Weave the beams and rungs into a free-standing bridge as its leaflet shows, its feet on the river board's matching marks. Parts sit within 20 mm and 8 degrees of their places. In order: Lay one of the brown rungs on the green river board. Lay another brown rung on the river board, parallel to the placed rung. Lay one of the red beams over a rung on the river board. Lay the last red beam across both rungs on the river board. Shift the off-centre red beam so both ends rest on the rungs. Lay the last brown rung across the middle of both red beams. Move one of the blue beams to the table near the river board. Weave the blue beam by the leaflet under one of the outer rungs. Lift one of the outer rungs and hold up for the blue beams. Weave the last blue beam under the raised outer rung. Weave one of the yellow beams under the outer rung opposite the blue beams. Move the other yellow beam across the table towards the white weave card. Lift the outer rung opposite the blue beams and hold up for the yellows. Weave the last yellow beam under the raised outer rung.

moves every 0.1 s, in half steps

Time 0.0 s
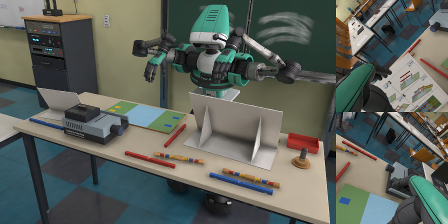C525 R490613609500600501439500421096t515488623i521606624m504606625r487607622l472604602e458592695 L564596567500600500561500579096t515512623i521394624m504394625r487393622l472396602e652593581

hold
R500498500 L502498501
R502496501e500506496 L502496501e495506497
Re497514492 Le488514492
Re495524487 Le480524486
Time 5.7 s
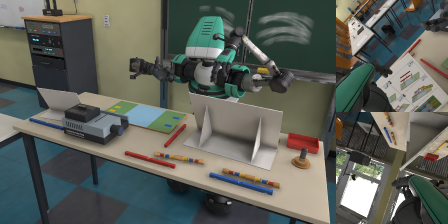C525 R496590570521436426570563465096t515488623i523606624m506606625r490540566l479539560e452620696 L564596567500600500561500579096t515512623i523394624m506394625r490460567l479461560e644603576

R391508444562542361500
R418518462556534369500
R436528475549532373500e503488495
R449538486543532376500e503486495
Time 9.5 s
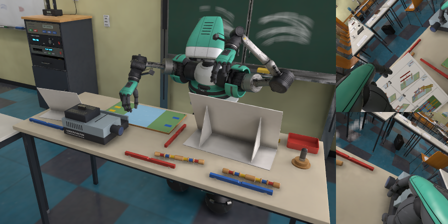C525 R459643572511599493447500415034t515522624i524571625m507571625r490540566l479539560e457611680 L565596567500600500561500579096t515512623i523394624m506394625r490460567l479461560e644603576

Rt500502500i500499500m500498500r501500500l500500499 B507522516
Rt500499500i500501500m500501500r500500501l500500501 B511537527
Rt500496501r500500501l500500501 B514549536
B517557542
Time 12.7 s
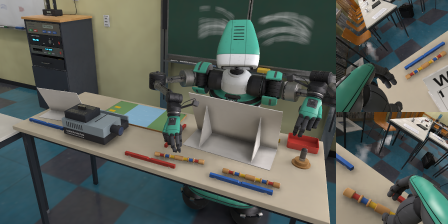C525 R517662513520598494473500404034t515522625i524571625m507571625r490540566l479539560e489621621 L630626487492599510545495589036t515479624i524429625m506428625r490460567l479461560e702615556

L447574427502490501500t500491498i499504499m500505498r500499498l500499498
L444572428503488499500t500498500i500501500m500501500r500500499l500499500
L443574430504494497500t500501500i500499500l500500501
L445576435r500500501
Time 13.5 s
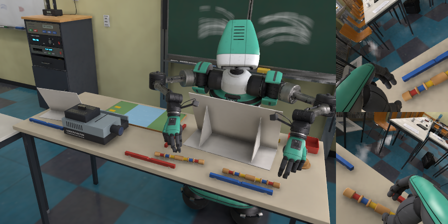C525 R517662512520598494473500404034t515522625i524571625m507571625r490540566l479539560e489621621 L613658466492599506541498591034t515477624i524429625m506429625r490460566l478461560e687622545

L490530502
L496512503496502500500
hold
hold
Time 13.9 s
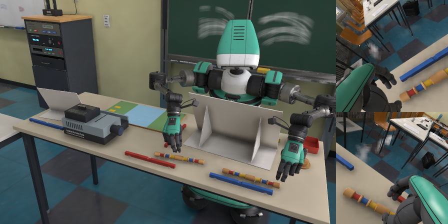C525 R517662512520598494473500404034t515522625i524571625m507571625r490540566l479539560e489621621 L612661467492600503542500591034t515477624i524429625m506429625r490460566l478461560e688623546

hold
hold
R500518500 L495514502
R499536497 L491532505
R499552497 L490548506
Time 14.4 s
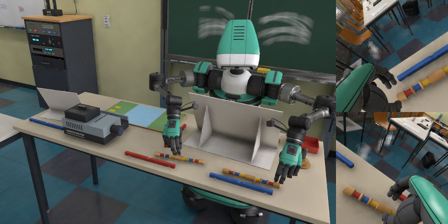C525 R516667512520598494473500404034t515522625i524571625m507571625r490540566l479539560e489622621 L611665467492600504542500591034t515477624i524429625m506429625r490460566l478461560e688624546

R499552497 L493550505
R500544500 L496544503
R501534503 L499532502
L502516501
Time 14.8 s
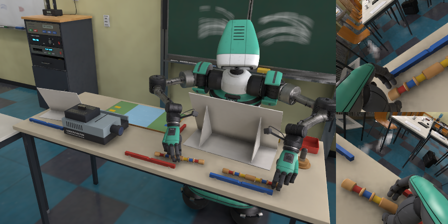C525 R517675512520598494473500404034t515522625i524571625m507571625r490540566l479539560e489626620 L611673467492600504542500591034t515477624i524429625m506429625r490460566l478461560e688627546

R499508502
R500502500
Rm499500501
hold
L498502499
R499500502m500501501 L498504499
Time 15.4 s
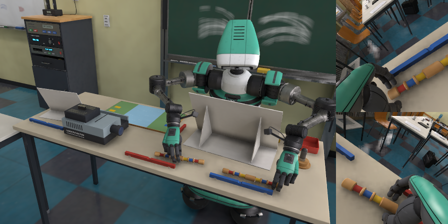C525 R517675512520598494473499404034t515522625i524571625m506571625r490540566l479539560e489626620 L611673467492600504542500591034t515477624i524429625m506429625r490460566l478461560e688627546

hold
L500502500
Lm501499500
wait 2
L499504502
Rm500501500 L499506502m500498501
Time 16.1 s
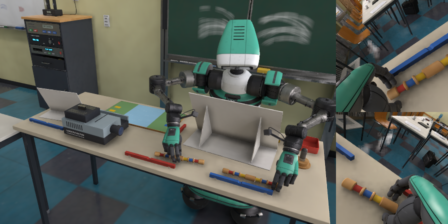C525 R517675512520598494473500404034t515522625i524571625m506571625r490540566l479539560e488626620 L611674467492600503542501591034t515477624i524429625m507429625r490460566l478461560e688628546

hold
hold
Rt500506500i500496500m500495500 Lt500496500i500504500m500503501
hold
Rt500505500i500496500m500495500 Li500504500m500504500
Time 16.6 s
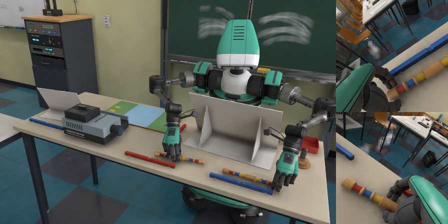C525 R516675512520598494473500404026t515527625i524568625m507568625r490540566l479539560e488626621 L611674467492600503542501591028t515474624i524432625m506431625r490460566l478461560e688628546

Rt500505500i500496500m500495500 Lt500497500i500504500m500505500
Rt500505500i500496500m500495500 Lt500497500i500504500
Rt500505500i500496500m500495500 Lt500497500i500504500m500504500
Rt500500499i500495500m499500500 Lt500497500i500504500m500504500
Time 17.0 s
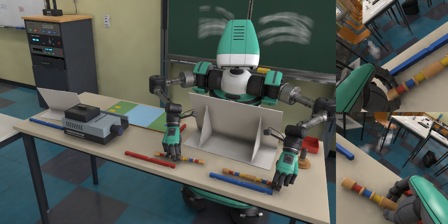C525 R516675512520598494473500404019t515530625i524564625m507564625r490540566l479539560e488626621 L610674467492600503542501591020t515471624i524437625m506436625r490460566l478461560e688628546

Rt500505498i500499499m500498499 Lt500497500i500505500m500504501
Rt501513496i499496498m500495498r500500498l500500498 Lt500501500i500499500m500504501
Rt502520494i499493498m500492497r500500497l501500497 Lt500496499i500502499m499500500l501500499
Rt502521494i499491498m499491497r500500497 Lt501488497i499505498m500503498r500500497l501500498
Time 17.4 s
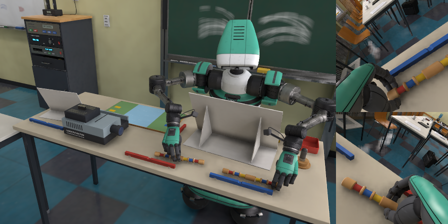C525 R516675512520598494473500404016t515532624i524564625m507564625r490540564l479539557e488626620 L610674467492600503542501591019t515471624i524438625m506438625r490460566l479461559e688628546

Rr500500497l501501497 Lt502480494i499509497m500506497l501500497
R501492498t501519494i498490497r500500497 L502496501t502481494i498510497m500507497r500500497
R500476500m500490496r500500497l500500498 L502478501m499508497r500500497l501500497e502486501
R500456500r500500497l500500498 L500454500r500500497
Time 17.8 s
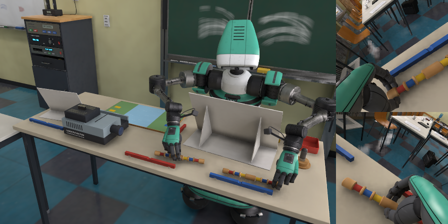C525 R516673512520598494473500404016t515533624i523564625m506564625r490540560l479540554e489626620 L611672467492600504542500591016t515469624i523438625m506438624r490460562l479461556e688627546

R501438503 L500432500r500500497l500500498
R502434501r500501497l500501498 L499434502r500500497l500500498
R500446500e503474499 L500446500
R500466500 L500468500r500499498l500499498
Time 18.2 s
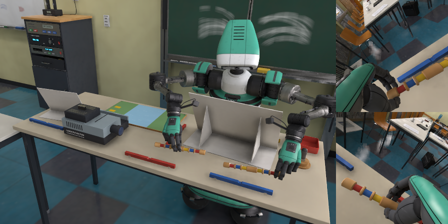C525 R516661512520598494473500404016t515533624i523564625m507564625r491541557l479541552e489622620 L611660468492600503542500591016t515469624i523438625m506438624r490460559l479461553e688623545

Rr499501499l500501499 L501482498
hold
L500498500t501482494r500499498l500499499
Rr500502499
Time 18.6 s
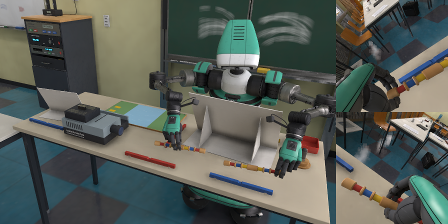C525 R516660512520598494473500404016t515533624i523564625m507564625r490542556l478542551e489620620 L611659467492600503542500591016t515469624i523438625m506438624r490459557l478459552e687622545

R499496502500498500500 L499496502
R493480505499494497500 L495480506502502501500r499498499l500499499
R485458513497490496500 L489458513505504503500
R474430521498482495500 L481428520508504502500
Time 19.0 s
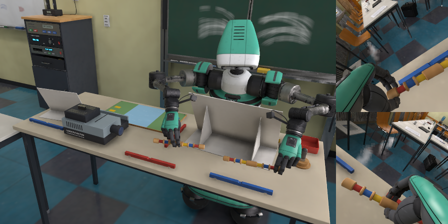C525 R515655513521598494478499402016t515533624i523564625m507564625r490543556l478542551e488620622 L609654469492599506544498590016t515469624i523438625m506438624r490457556l478458551e687622545

R466410528497476492500 L475406528510506503500
R463398531497472492500 L472394531510506503500e470458489
R462396532497472492500 L471394532510508503500e467458490
R464396536497472492500e501472507 L472394535510508503500e468456493
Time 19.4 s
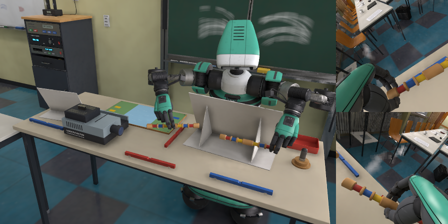C525 R507635519528596497496498400016t515533624i523564625m507564625r490543556l478542551e487617625 L604633475491599513548493587016t515469624i523438625m506438624r490457556l478458551e681614543

R467398540499472493500e504468506 L474394539510510503500e463458497
R471398546498472495500 L476396544507510504500e470456498
R477400551497470496500e507480499 L475400550507512504500e469458500
R482406558497470496500e506470501 L476404557506514505500
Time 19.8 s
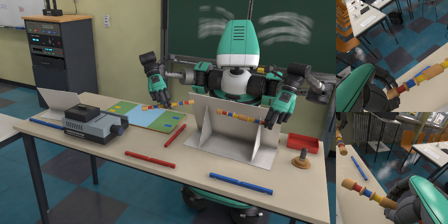C525 R502615529531595501516496401016t515533624i523564625m507564625r490543556l478542551e488610625 L599613485490598519555490583016t515469624i523438625m506438624r490457556l478458551e675606543

R489416568500472500500 L480412564506518505500
R500426582498470504500 L486418578503522508500
R511456599499470506500 L492436594501526507500
R517496600502468505500 L492450603498528508500
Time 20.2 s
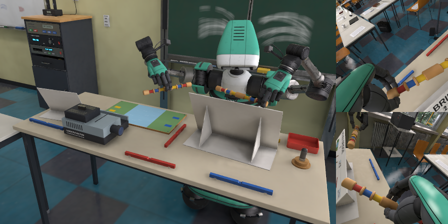C525 R502603546528596506536495407016t515533624i523564625m507564625r490543556l478542551e487607630 L596598502489597521568492573016t515469624i523438625m506438624r490457556l478458551e675601545

R521534593506468505500 L487464607498528508500
R524568579509470504500e475536559 L484482610497530505500
R524586568511472505500e479536561 L481496611496532503500
R527594562509478504500 L480518608494534499500
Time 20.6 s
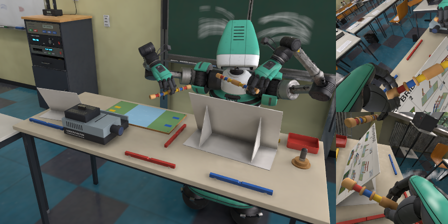C525 R506616562522596516555501416016t515533624i523564625m507564625r490543556l478542551e482613642 L593595524490597520582496558016t515469624i523438625m506438624r490457556l478458551e680601546

R529596559507482504500 L482540600492536498500
R531594560503484504500 L483560588490538497500e523522503
R532592561501486503500 L487574576489538499500
R535590564499488502500 L490584564489536499500
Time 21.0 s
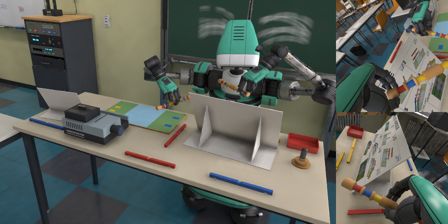C525 R512635574518597519563504423016t515533624i523564625m507564625r490543556l478542551e479620656 L590607540496599514594499535016t515469624i523438625m506438624r490457556l478458551e684606547

R536590562499490502500t502518494 L495588555489536499500
R536588562496490503500 L495572542491530500500
R537588565495490502500 L497550530495520502500
R539586566496492500500 L498526517497510501500
